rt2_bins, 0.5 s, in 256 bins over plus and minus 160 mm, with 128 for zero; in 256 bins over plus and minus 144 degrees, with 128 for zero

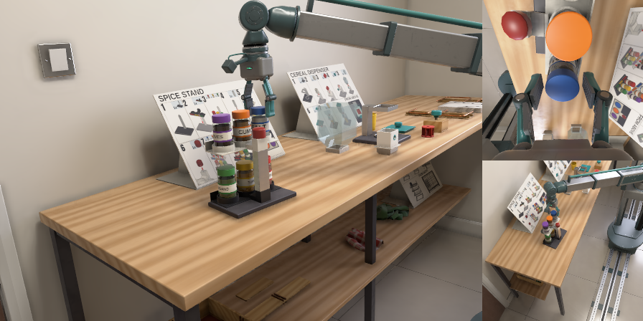R 655 -577 221, 1 1 -100, 0 -100 -1, 57. Base. Camera 1442 120 391, -69 -67 -27, -68 73 -7

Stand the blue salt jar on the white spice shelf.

0 128 128 190 128 128 128 46 128 128 128
